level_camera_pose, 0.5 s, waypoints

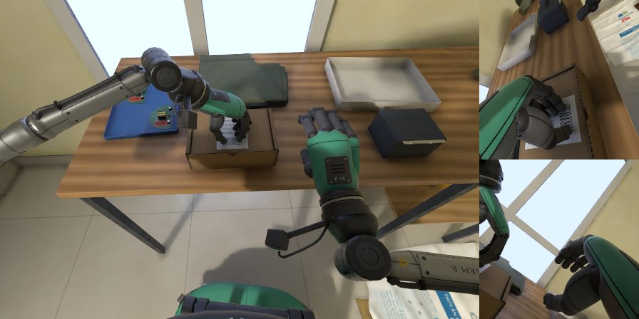R 121 324 274, -2 54 84, -8 -84 53, 50, tips 15 14 124, 21 79 125, 4 79 125, -13 80 122, -27 82 109. L -26 403 343, 0 100 1, -95 1 -31, 22, tips 15 -28 124, 21 -65 125, 4 -65 125, -13 -66 122, -28 -68 109. Base. Head 6 47. Camera 1265, -1 82 57, 100 1 0
R530581319498554584492416553050t500500500i500500500m500500500r500500500l500500500 L494601336500600501405501469022t500500500i500500500m500500500r500500500l500500500 B500500500 E500500

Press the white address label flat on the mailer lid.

Rt500501500m500499500r500499500l500499500 L485589336500600500405500469040t500511500i500488500m500488500r500491500l500489500
